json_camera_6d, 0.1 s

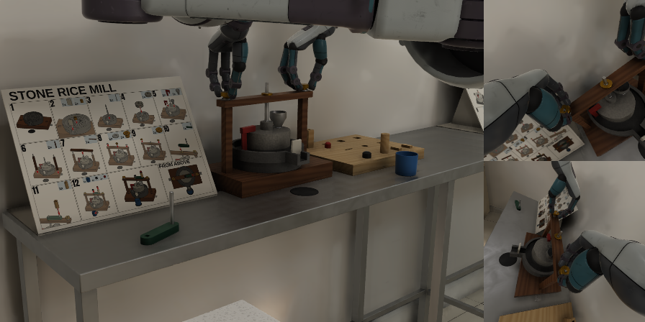R 161 -202 1542, 0 97 25, -98 5 -20, 18, tips 21 38 153, 34 75 154, 9 79 154. L -34 -167 1390, -2 97 25, 54 22 -81, 17, tips 23 -39 153, 35 -76 154, 9 -77 154. Base. Camera 419, 0 -97 -25
{"right": {"position": [0.161, -0.202, 1.542], "rotation": [0.202, 0.245, -0.948, -0.979, 0.046, -0.197], "gripper": 0.018, "thumb": [0.021, 0.038, 0.153], "index": [0.034, 0.075, 0.154], "middle": [0.009, 0.079, 0.154]}, "left": {"position": [-0.034, -0.167, 1.390], "rotation": [0.839, -0.115, 0.532, 0.544, 0.219, -0.810], "gripper": 0.017, "thumb": [0.023, -0.039, 0.153], "index": [0.035, -0.076, 0.154], "middle": [0.009, -0.077, 0.154]}, "base": [0.000, 0.000, 0.000]}

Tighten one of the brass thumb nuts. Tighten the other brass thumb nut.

{"right": {"position": [0.162, -0.201, 1.543], "rotation": [0.020, 0.250, -0.968, -1.000, 0.002, -0.021], "gripper": 0.003, "thumb": [0.025, 0.065, 0.143], "index": [0.031, 0.062, 0.149], "middle": [0.008, 0.064, 0.148]}, "left": {"position": [-0.035, -0.166, 1.389], "rotation": [0.924, -0.082, 0.373, 0.382, 0.236, -0.894], "gripper": 0.003, "thumb": [0.024, -0.066, 0.143], "index": [0.032, -0.062, 0.150], "middle": [0.008, -0.063, 0.148]}, "base": [0.000, 0.000, 0.000]}
